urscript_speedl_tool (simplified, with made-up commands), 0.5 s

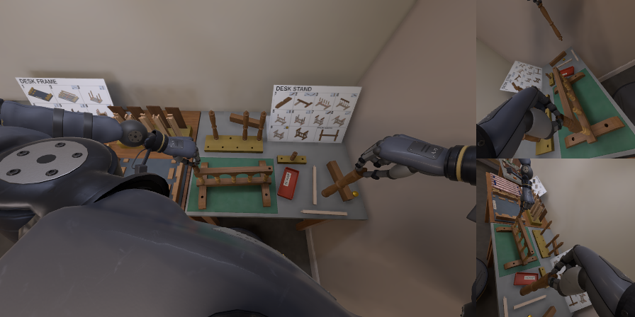R 304 380 169, -6 100 7, -66 -10 75, 0, tips 15 38 124, 16 59 126, 7 44 67, -10 41 60, -21 40 54. L -165 567 283, 7 100 2, -99 7 -14, 0, tips 15 -38 124, 16 -57 125, 7 -45 62, -10 -42 56, -22 -42 51. Base. Head 27 62. Camera 801, 0 88 47, 100 0 0

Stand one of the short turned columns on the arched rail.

right: speedl(in_tool([0.000, 0.000, 0.000, 0.00, 0.00, 0.00]), a=5)
right: rq_move(255)
right: set_thumb([0.000, 0.000, 0.000])
right: set_index([0.000, 0.000, 0.000])
right: set_middle([0.000, 0.000, 0.000])
right: set_ring([0.000, 0.000, 0.000])
right: set_little([0.000, 0.000, 0.000])
left: speedl(in_tool([0.000, 0.003, 0.016, -0.01, 0.00, 0.00]), a=5)
left: rq_move(255)
left: set_thumb([0.000, 0.000, 0.000])
left: set_index([0.000, 0.000, 0.000])
left: set_middle([0.000, 0.000, 0.000])
left: set_ring([0.000, 0.000, 0.000])
left: set_little([0.000, 0.000, 0.000])
set_base([0.000, 0.000, 0.000])
set_head([0.00, 0.00])
